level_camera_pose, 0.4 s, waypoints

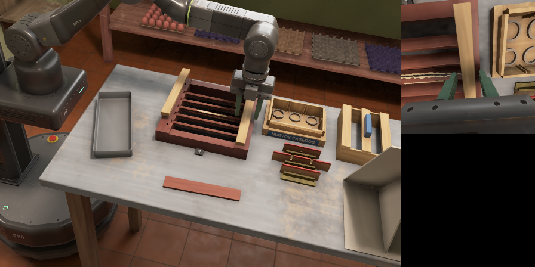R 188 754 895, 0 100 -1, 98 0 -22, 42. Base. Camera 808, 5 69 73, 100 -8 0
R547688474500600499598500478042 B500500500

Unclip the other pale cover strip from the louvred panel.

R547687474499600500598500478000
